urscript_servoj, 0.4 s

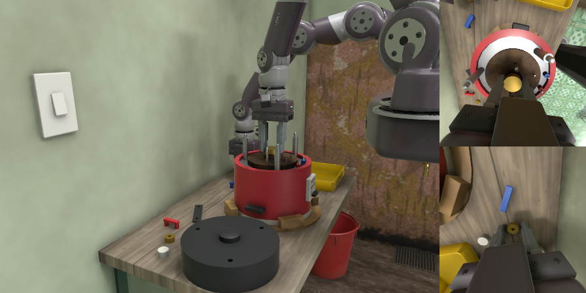R joints -4 67 21 58 0 34 -86, 545 -156 19, -1 0 -100, 100 0 -1, 36. L joints -29 21 36 95 0 27 -60, 381 8 175, 0 0 -100, -100 -2 0, 36. Torso joints 816. Base. Camera 59 804 402, 50 -83 -25, -86 -51 -3
servoj([-0.0678, 1.1734, 0.3666, 1.0183, 0.0053, 0.5861, -1.5049]) # right
rq_move(157) # right
servoj([-0.5138, 0.3693, 0.6338, 1.6622, 0.0012, 0.4702, -1.0396]) # left
rq_move(156) # left
set_torso([0.816])
set_base([0.000, 0.000, 0.0000])

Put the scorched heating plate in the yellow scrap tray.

servoj([-0.0855, 0.9251, 0.3938, 1.1918, 0.0057, 0.6328, -1.4874]) # right
rq_move(149) # right
servoj([-0.4642, 0.2293, 0.5861, 1.7418, 0.0019, 0.5790, -1.0898]) # left
rq_move(255) # left
